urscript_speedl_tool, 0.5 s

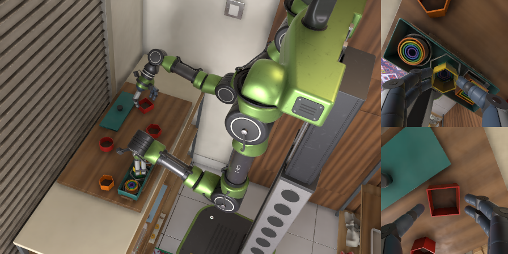R -80 1253 1240, 1 100 1, 72 -2 69, 70, tips 0 -44 145, 12 43 147, -12 43 147. L -74 1239 859, 1 100 -3, -20 3 98, 39, tips 0 28 145, 12 -28 146, -12 -28 147. Base. Camera 2162, 8 75 66, 99 -11 0

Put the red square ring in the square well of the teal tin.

speedl(in_tool([0.000, -0.001, 0.016, 0.00, 0.00, 0.00]), a=5) # right
rq_move(170) # right
set_thumb([0.000, 0.013, 0.000]) # right
set_index([0.000, -0.012, 0.000]) # right
set_middle([0.000, -0.012, 0.000]) # right
speedl(in_tool([0.001, 0.003, 0.040, 0.00, 0.00, 0.00]), a=5) # left
rq_move(205) # left
set_thumb([0.000, 0.014, 0.004]) # left
set_index([0.000, -0.009, 0.003]) # left
set_middle([0.000, -0.012, 0.004]) # left
set_base([0.000, 0.000, 0.000])
